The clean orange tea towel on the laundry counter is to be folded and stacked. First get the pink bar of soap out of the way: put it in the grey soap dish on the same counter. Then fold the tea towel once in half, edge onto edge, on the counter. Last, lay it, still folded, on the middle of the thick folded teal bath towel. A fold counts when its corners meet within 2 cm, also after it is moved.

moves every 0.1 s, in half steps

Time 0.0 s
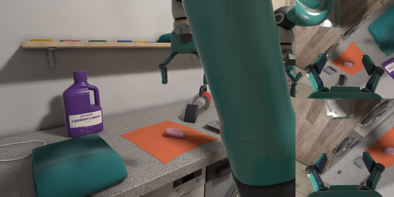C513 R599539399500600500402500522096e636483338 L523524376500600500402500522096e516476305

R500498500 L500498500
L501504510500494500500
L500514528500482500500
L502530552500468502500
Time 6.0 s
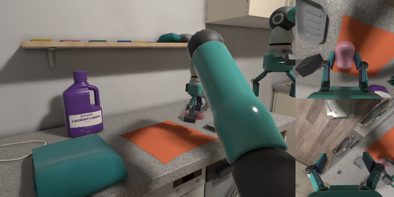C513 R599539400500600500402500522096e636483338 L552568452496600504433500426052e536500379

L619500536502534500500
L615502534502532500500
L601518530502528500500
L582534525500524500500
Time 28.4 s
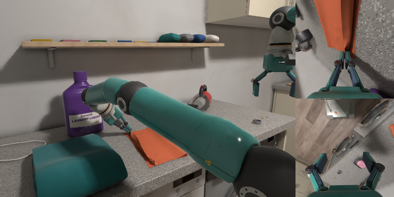C513 R599539400500600500402500522096e636483338 L474585452553574542428565476004e489532373

hold
L500496500
hold
hold
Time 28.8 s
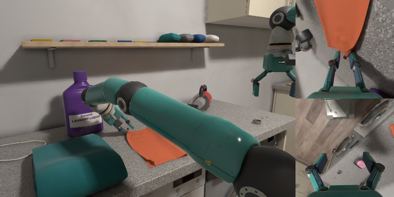C513 R599539400500600500402500522096e636483338 L474585452553574542428565476026e489532373

L496486496
L491464491502500502500
L497458490495498512500
L515470493478500528500
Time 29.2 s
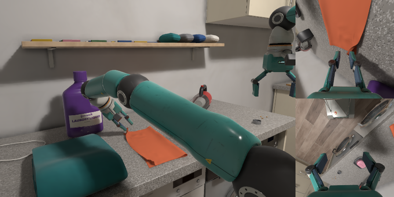C513 R599539400500600500402500522096e636483338 L473579451550576542426562475026e489527372

L534486497465500541480
L540496503460500548500
L540496503460500548500
L536496501462500545500
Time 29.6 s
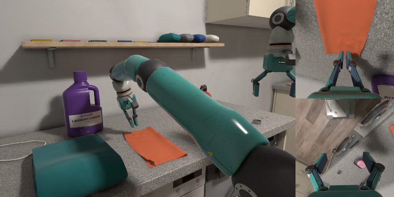C513 R599539400500600500402500522096e636483338 L481578451521596517411526463007e502518377

L528496502469500537500
L520496500478500526500
L510498499487500515500
L504498498
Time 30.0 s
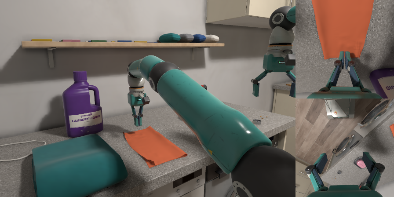C513 R599539400500600500402500522096e636483338 L486578451500600500408501460002e510520384

hold
L500496498
hold
L500486498
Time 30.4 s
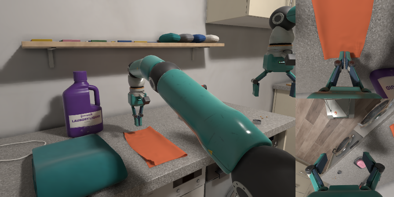C513 R599539400500600500402500522096e636483338 L486577451500600500408500460002e510520384

L500466498504500502500
L505452484506488503500
L515450459506470501500
L523466436504454500500
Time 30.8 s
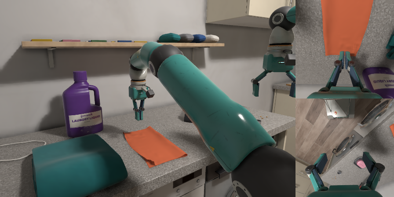C513 R599539400500600500402500522096e636483338 L487569447498600503413500451002e510509377

L526490424502444498500
L527506417500438496500
L529512415498436496500
L529512415498438496500
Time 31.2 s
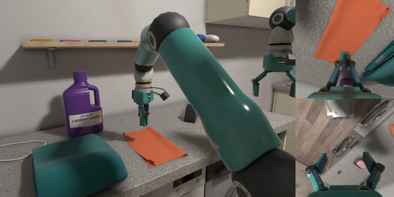C513 R599539400500600500402500522096e636483338 L494570428498600503448502414002e511493360

L529512417498438496500
L529512417498436496500
L529510417496436496500
L529510417496438498500
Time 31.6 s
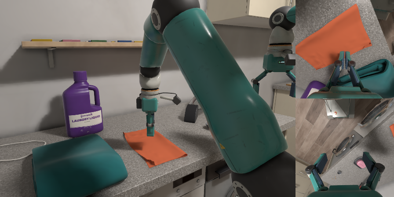C513 R599539400500600500402500522096e636483338 L499573412499600502488502401002e512484347

L527510417498438498500
L527516421498440498500
L524526430498446498500
L516534450498462498500
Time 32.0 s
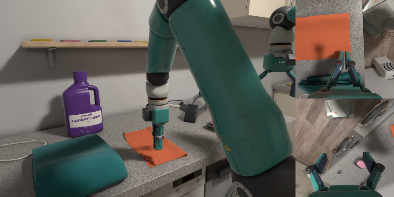C513 R599539399500600500402500522096e636483338 L505578394500600500535501406002e514479336

L508538477498482498500
L499534492
L492528495500500500500
L483520491
